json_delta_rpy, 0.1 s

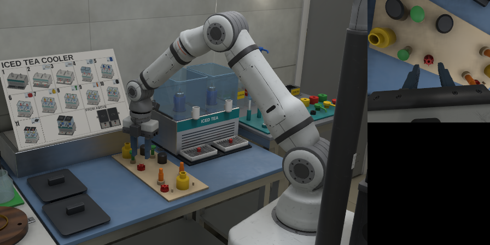R 628 73 67, 0 0 -100, -94 -33 0, 38. Camera -405 960 691, 64 -68 -35, -72 -69 2

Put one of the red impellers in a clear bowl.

{"arm": {"position": {"x": 0.2, "y": 0.2, "z": -8.4}}}
